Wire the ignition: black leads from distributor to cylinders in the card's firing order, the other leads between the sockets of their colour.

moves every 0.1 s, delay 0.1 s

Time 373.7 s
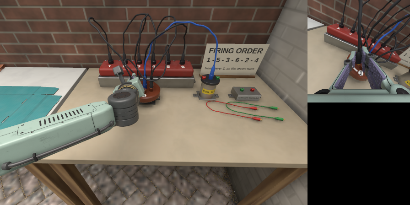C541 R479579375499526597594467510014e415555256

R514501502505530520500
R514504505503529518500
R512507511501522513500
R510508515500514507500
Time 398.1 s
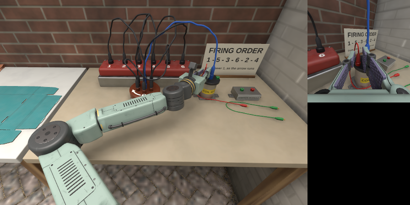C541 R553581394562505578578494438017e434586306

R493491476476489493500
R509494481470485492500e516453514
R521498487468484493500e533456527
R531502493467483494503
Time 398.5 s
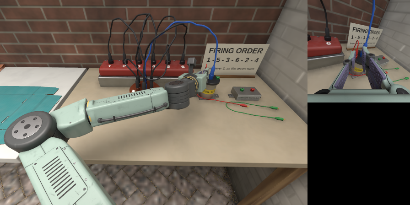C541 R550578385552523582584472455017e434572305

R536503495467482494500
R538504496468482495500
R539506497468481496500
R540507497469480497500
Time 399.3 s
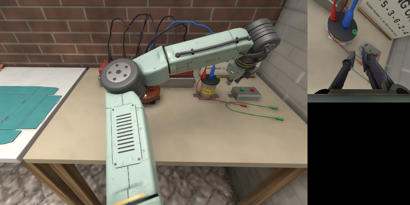C541 R582582381519585549579457543020e485552329

R536514493473475499500e569507502
R531518495474474499500e563510498
R526520496476474499500
R517519499481477500500
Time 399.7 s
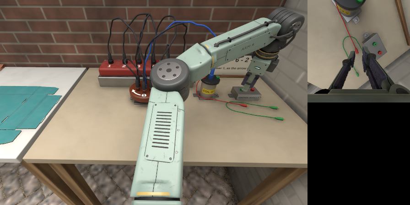C541 R596588378508598517556482581020e513554330

R507516500488483500500
R502509501494491500500
hold
hold
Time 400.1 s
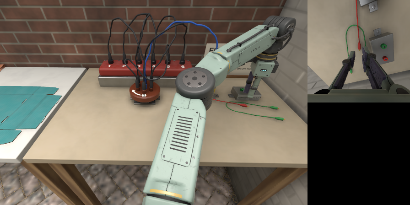C541 R601594377506600498534500594020e526559329

hold
R496510502
R493520502500499500500
R493526503500499501500
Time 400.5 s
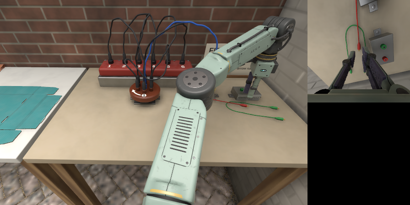C541 R601596378506600498534500594020e526559329

R495526502
R498522501e492507503
R499518501e494505502
R500510500e497504501
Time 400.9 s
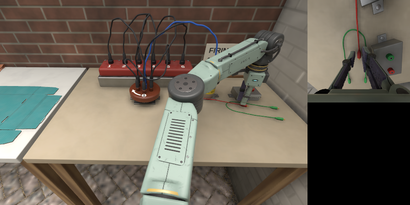C541 R599606379506600498533500594020e521565332

R500505499
R498501496
R497500492
R497500491
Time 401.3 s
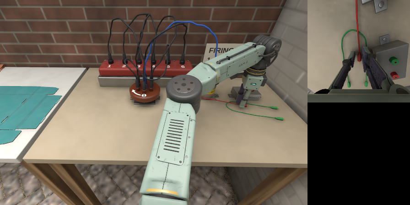C541 R598609378505600498533500594020e520566332

R497501491
hold
R499502498
R500503500
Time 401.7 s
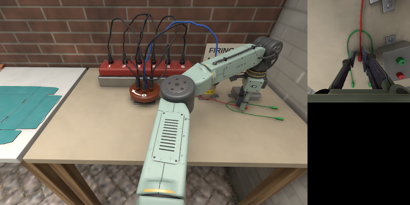C541 R597609375506600498533500594020e516566333

R500504500
R500503500
hold
R500502500500500500480
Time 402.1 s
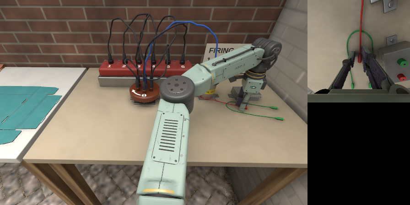C541 R597610375506600498533500594020e516567333

hold
hold
hold
hold
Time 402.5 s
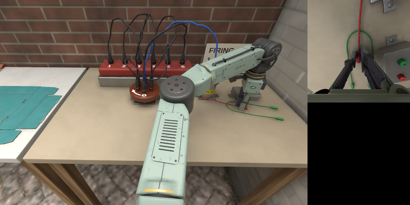C541 R597611375506600498533500594011e516567333

hold
hold
hold
hold
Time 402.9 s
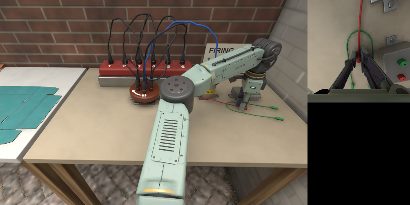C541 R597611375506600498533500594011e516567333

hold
R501491500503502502500
R502481500507505504500
R505472500516510508500
R508469500523514512500
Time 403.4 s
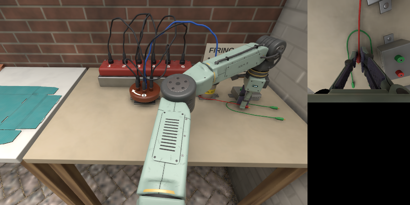C541 R597607375503600503536497593010e517564332

R512469500526517514500e515468488
R516471500526517515500e518469486
R520473500526517516500
R523476501527517517500
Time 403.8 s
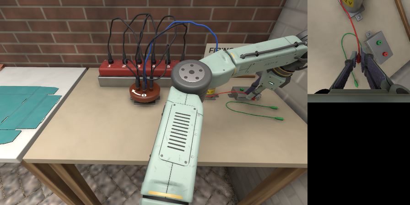C541 R602594375489592538559475577010e523552328

R526480505527516518500
R527485510526515518500
R524492516525512520500
R518499522526510521500e528504487
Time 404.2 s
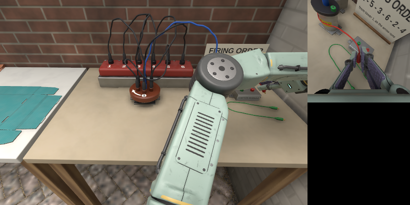C541 R613586377481566573581469549010e535546321

R511506527526509522500
R506510528525507522500
R502513524521505519500e515523501
R500513519517503516500e510526504
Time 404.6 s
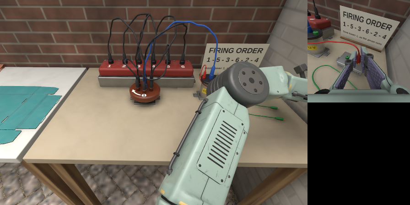C541 R618586387476528593594484529010e546550317

R498511513512501511500
R499507507508501506500
R500503504
R499502502501500501500
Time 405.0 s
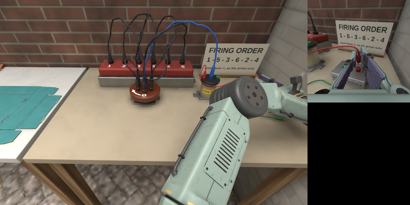C541 R618591393476505597597495524010e549558318

hold
R500500500
R500500500
R501505500
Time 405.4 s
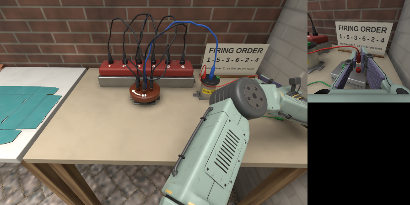C541 R618591394476504597597496524010e549559318

R501511499500499501500
R501512500
R500509500
R500508500
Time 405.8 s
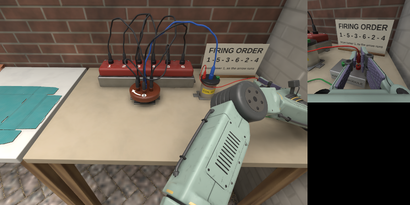C541 R618594394475504597597497525010e550561318

R500510500
R500514500498500499500
R500517501496500499500
R500515501
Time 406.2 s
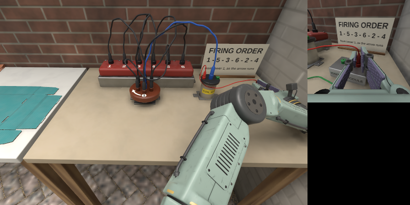C541 R618597394475503597597496525010e551564319

R500513500
R500506500498501501500
R500499499499501501500
R500498499
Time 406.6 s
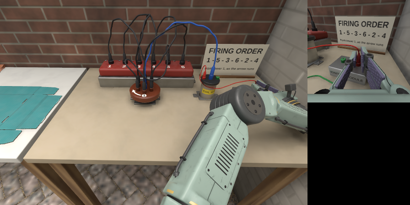C541 R618598394475503597597496525010e551564319

hold
hold
R500498499501499500510
R500498499501499500506
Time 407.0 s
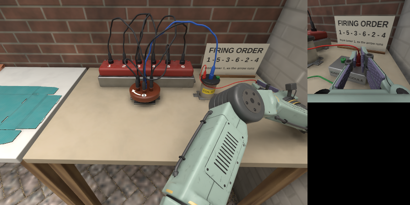C541 R618597394476504597597496524010e550563319

hold
hold
R502499494e502495497
R505496483
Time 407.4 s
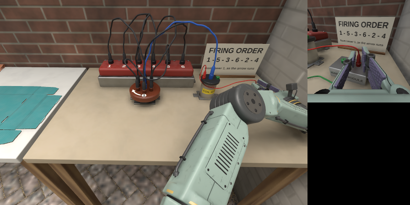C541 R618597394475503597597496525017e550563318

R506493474495499496500
R505492471488495488500
R502491473481492481500
R499493474478491478500
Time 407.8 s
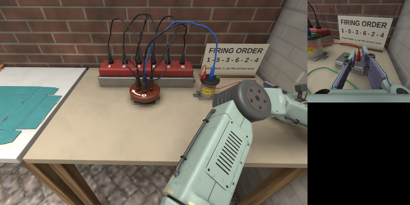C541 R620595384473513595595491528017e551560317

R497494474477489478503e491488501
R497494473475488478500
R498494474475488479500
R499495475475487479500
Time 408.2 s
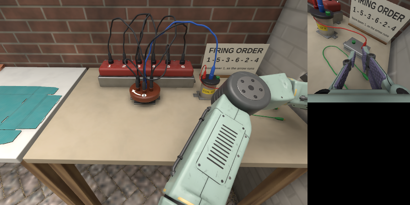C541 R620592373471552580584474548020e548555318

R502495476475486480500
R506494478475486480500
R509495481475485481500
R509498485476484482500
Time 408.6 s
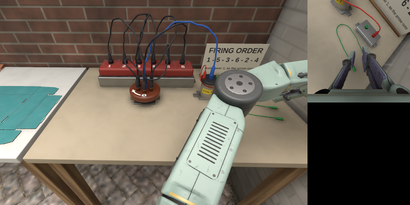C541 R621589362479584550564473572020e546555319

R510504490476483482500
R509510496477482483500e500509503
R507513500480483485500
R504513501485486488500
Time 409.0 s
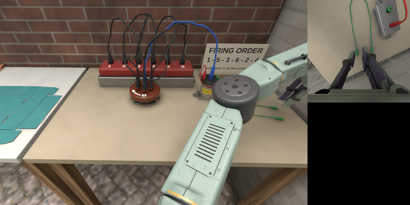C541 R625590358493598518542486590020e547559319

R501510501490492493500
R500504501496497497500
hold
hold
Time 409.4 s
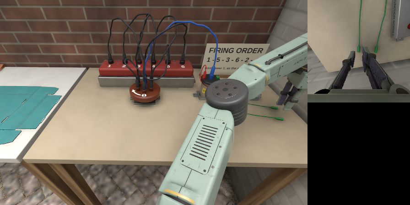C541 R626594358507600498524500597020e545563322

hold
R500511500500502500500
R500522500500503501500
R501527500500504501500
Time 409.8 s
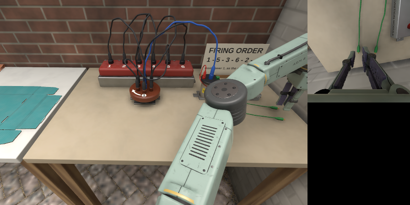C541 R626596358507600498525500597020e544564322

R501525500500504501500
R500522500
R500520500
R500515500
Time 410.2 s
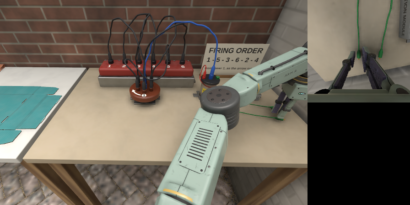C541 R626606358505600498530500595020e543570324

R500509500
R500504500
hold
hold
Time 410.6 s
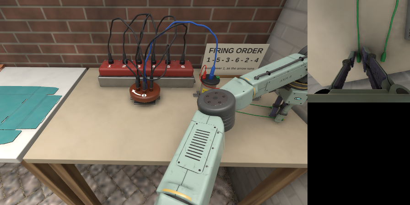C541 R626610358506600498530500595020e543572325

R500502500500500500480
hold
hold
hold
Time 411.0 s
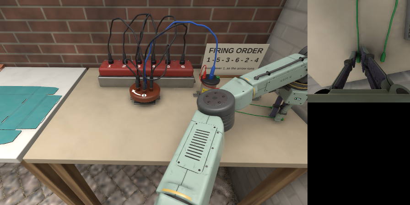C541 R626611358506600499530500595012e542572325

hold
hold
hold
hold
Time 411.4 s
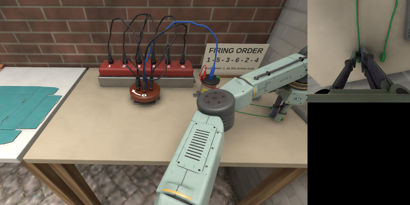C541 R626611358506600499530500595011e542572325

R496491498502503501500e498491502
R490480496505507503500e493485503
R476469489512514507500e478476507
R463468483518520511500e462461508
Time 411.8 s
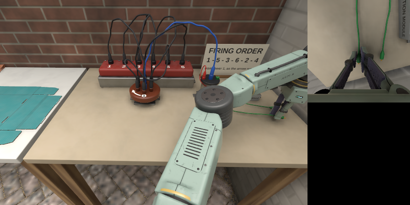C541 R623606357503600504536495593010e540570326

R454468481522522513500e453453506
R450470484523522513500e453457502
R449472492523521513500e454464499
R448471501524520514500e454468496
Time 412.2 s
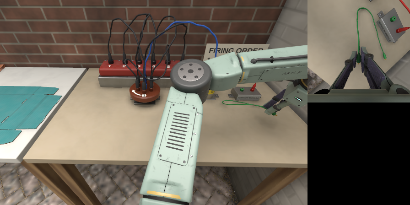C541 R607594350493594533562478575010e522553328

R452469513526518514500e457475495
R455468523528517514500e456476492
R462470533527515514500e461485494
R467473541528513515500e465495497
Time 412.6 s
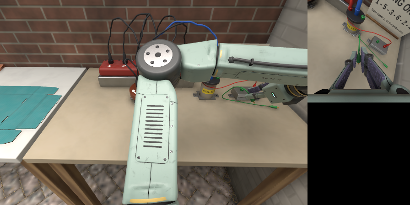C541 R584579356491569572587470540010e503541326

R474479546529511516500e474507502
R480484550530509518500e480511503
R487492549528506519500e492514505
R492500547526503520500e500518508
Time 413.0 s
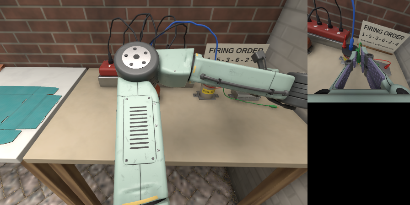C541 R574571376491532594597482516010e490542326

R496508540520502516500e503522510
R499512532512501510500
R499511522505500504500
R499507514
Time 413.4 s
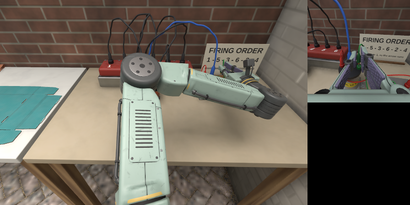C541 R572574392489506599599499512010e491549329

R500503508500500500500
hold
hold
hold
R500505499501500500500
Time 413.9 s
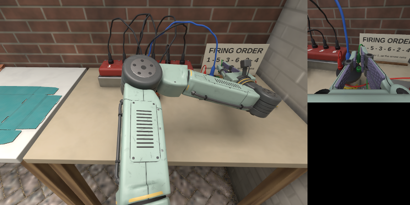C541 R572576394488506599599499512010e491551330

R501510499503500500500
R501511500
R501509500
R500509500
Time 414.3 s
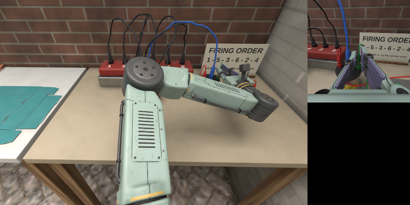C541 R572579394488503599599499512010e492553330

R500510500499500499500
R500514501497500499500
R500519501495500500500
R500519501
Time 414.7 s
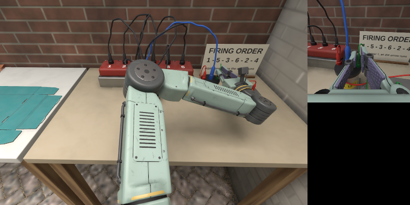C541 R572581395488502599599497512010e492555331

R500515501
R500506500497500501500
R500499500499500501500
R500498499
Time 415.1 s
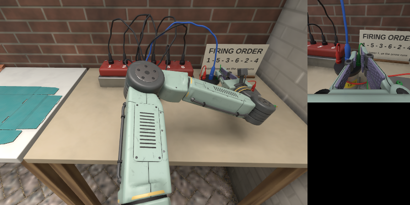C541 R572582395488503599599498512010e492555332

hold
hold
R500498499500500500510
R500498499500500500506
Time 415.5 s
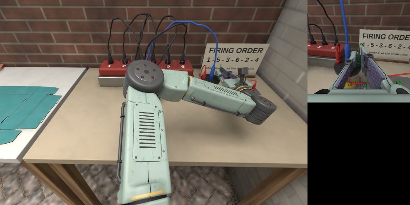C541 R572582394488504599599498512010e492555331

hold
hold
R501499494
R502496482
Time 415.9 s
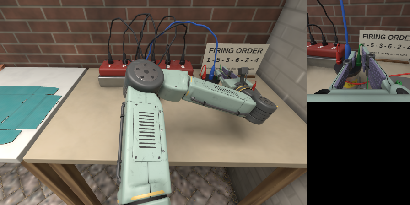C541 R572581394489504599599498512017e492555331

R505493473495499497500
R508491472485498491500e503497499
R514492476476496486500
R520495480471494484500
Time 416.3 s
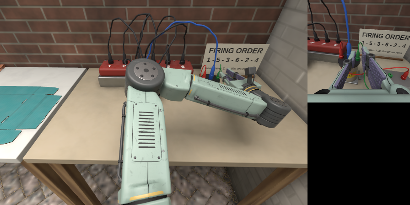C541 R574579385488514598599494513017e493553331

R525501486471491485503e528503502
R528504488471489485500e536497499
R530506488472487486500e539493496
R531509488472485486500e541493494
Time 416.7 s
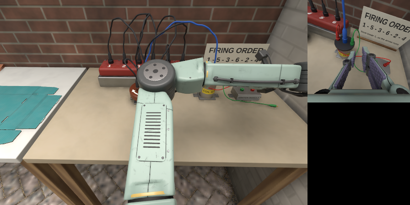C541 R584578378485556582593480531020e503554331

R531510487473483486500e542493492
R531510487474482487500e542501492
R531510488475481487500e541506491
R532512489476480486500e538504489
